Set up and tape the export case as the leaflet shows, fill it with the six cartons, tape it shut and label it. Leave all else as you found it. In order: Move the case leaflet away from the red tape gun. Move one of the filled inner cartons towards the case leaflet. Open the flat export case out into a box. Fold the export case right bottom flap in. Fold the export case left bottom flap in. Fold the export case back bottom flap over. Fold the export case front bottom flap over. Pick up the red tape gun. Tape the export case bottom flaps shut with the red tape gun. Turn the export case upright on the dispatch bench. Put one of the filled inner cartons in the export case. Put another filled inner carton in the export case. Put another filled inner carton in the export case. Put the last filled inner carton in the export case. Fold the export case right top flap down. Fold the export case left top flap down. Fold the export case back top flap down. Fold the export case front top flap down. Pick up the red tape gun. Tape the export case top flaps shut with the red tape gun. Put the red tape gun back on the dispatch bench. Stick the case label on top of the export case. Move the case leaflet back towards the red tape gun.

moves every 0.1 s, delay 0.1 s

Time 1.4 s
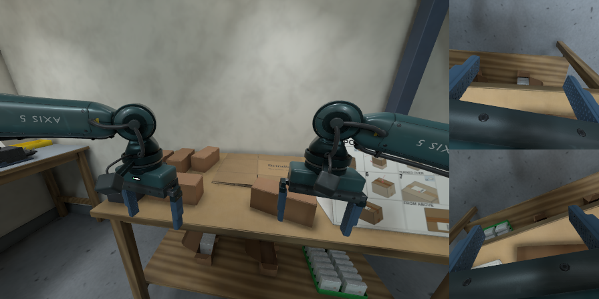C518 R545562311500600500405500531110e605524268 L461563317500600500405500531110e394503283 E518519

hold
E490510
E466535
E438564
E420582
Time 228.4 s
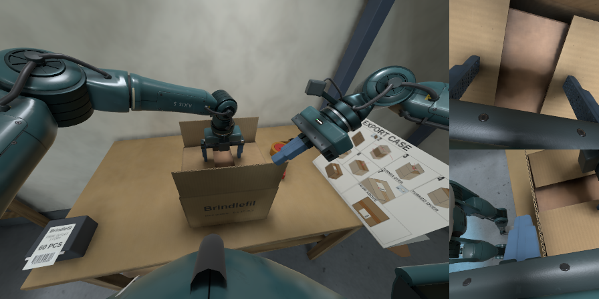C541 R528561308430571490486499599000e627531269 L499595348498599512599500514110e438518305 E496541

R496534504e498507506
R496523520e493503516
R496508530e489498522
R495500532e488496522
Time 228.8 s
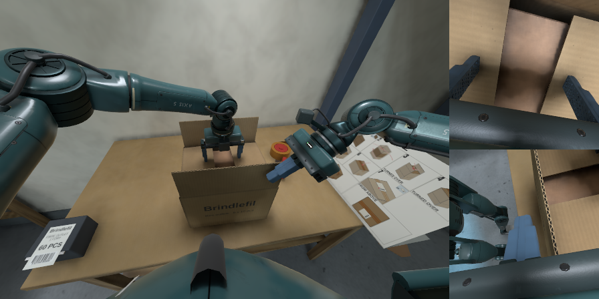C541 R527573308430571490485500599000e627534270 L499595348498599512599500514110e438518305 E496541

R496500529
R496504527
R496507528
R496510529
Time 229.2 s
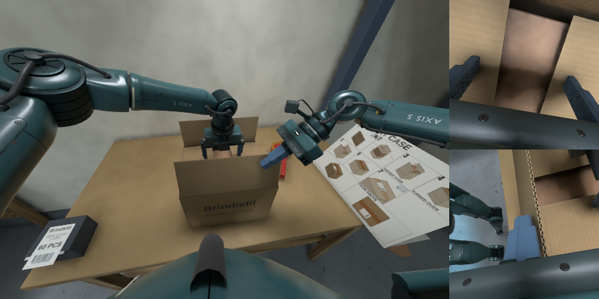C541 R525574319430571489485501599000e622532278 L499595348498599512599500514110e438518305 E496541

R496513529
R497516527
R497519523
R498522520
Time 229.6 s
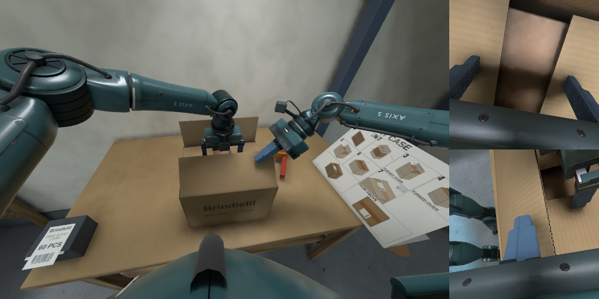C541 R523580330430570488484501599000e617535287 L499595348498599512599500514110e438518305 E496541

R498524517
R499524513
R500522509e496505505
R500518505
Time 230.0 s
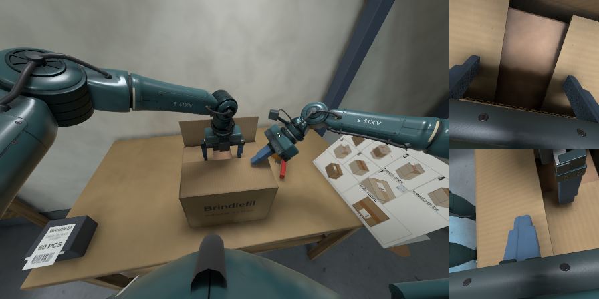C541 R522588335430570489485501599000e615538289 L499595348498599512599500514110e438518305 E496541

R500514502
R501509500500500499500
hold
hold
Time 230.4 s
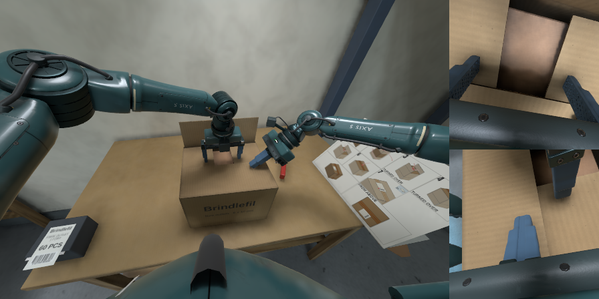C541 R522594337430570489485500599000e614540290 L499596348498599512599500514110e438518305 E496541

L498483499496488494500
L496465498491478488500
L495454498490473485500
L496456498490474486500
